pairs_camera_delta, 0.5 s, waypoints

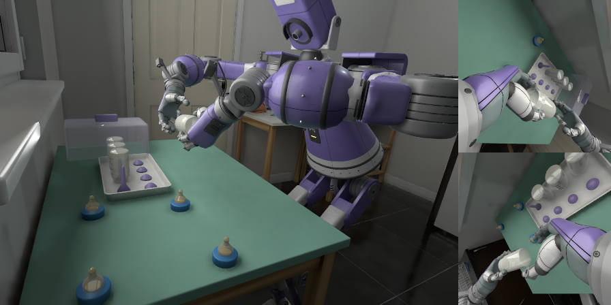R -150 -108 791, 53 43 -74, -55 83 9, 72, tips 15 3 124, 24 90 126, 6 90 125, -10 40 66. L -97 -68 683, -41 -16 90, 47 -88 5, 44, tips 16 -16 124, 24 -74 125, 7 -75 125, -10 -43 56. Base. Camera 1142, 7 -95 -30

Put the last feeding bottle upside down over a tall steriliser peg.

R: position x=+25 y=-3 z=-7 rotation rx=-4.9 ry=+6.9 rz=-6.7 grip=+1 thumb thumb_x=+0 thumb_y=+0 thumb_z=+0 index index_x=+0 index_y=-1 index_z=+0 ring ring_x=+0 ring_y=-1 ring_z=+0 | L: position x=+20 y=-14 z=+19 rotation rx=+10.0 ry=-3.8 rz=-1.6 grip=-15 thumb thumb_x=+1 thumb_y=-14 thumb_z=-2 index index_x=-1 index_y=+6 index_z=-1 middle middle_x=+0 middle_y=+8 middle_z=-2 ring ring_x=+0 ring_y=+0 ring_z=+0 | base forward=-1 left=+0 turn_left=+0.0
